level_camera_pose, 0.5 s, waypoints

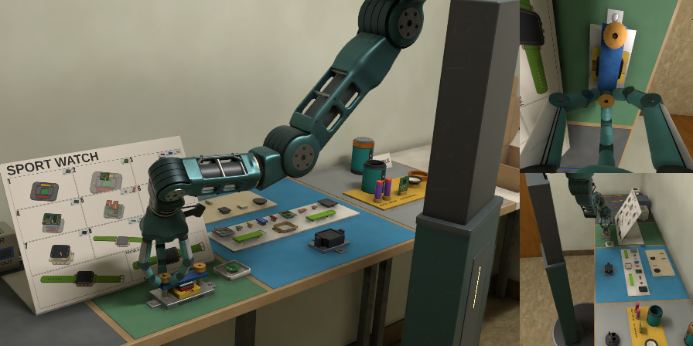R -164 636 1212, 0 100 0, 28 0 -96, 21, tips 0 -19 151, 17 10 151, -15 9 151. Base. Camera 694, 1 32 95, 100 -5 0
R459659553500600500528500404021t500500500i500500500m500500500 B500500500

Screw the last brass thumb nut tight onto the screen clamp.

R459659553500600500558500419025t500499500i501501500m499501500
